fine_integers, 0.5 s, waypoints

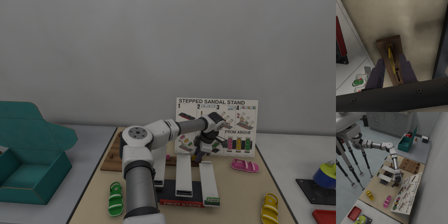R 797 -134 48, 0 24 -97, -100 3 1, 30. Base. Camera 259 1 672, 83 1 -56, 2 -100 0
79745,-13372,4830,-20588,21292,2644,2970,0,0,0

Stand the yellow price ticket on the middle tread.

79757,-13319,4833,-20587,21286,2616,0,4,3,0
